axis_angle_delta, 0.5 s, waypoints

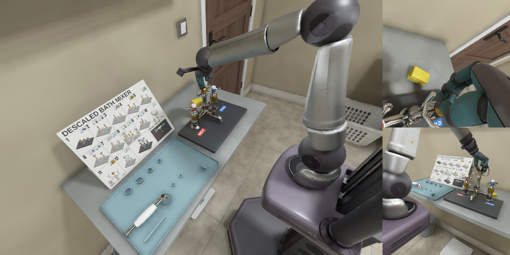R 590 -107 1025, -4 -13 -99, 79 -60 5, 0, tips 29 52 117, 22 59 124, 6 62 125, -10 43 56, -22 42 51. Base. Camera 121 470 1504, 50 -50 -71, -76 -64 -9

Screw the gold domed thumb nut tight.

position: -0.4 -0.1 0.1; rotation: -0.06 0.02 -1.00 10.4; thumb: -0.8 0.7 -0.3; index: 0.0 -1.1 -0.4; middle: 0.0 -1.5 -0.6; ring: 0.0 0.0 0.0; little: 0.1 -0.1 0.1
base: 0.0 0.0 0.0
